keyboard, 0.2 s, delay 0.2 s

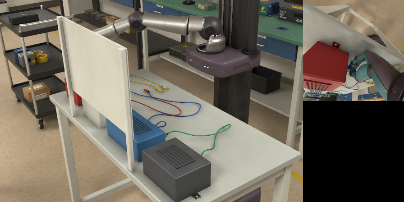R -321 779 1794, 45 19 -87, 9 96 25, 6, tips 13 36 124, 24 56 126, 6 57 125, -10 43 56, -22 42 51. Base. Camera 825, -2 45 89, 100 5 0

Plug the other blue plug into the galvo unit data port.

> a3 r1 s3 x6 thumb 1 11 -7 index -1 -5 -3 middle 0 -6 -3
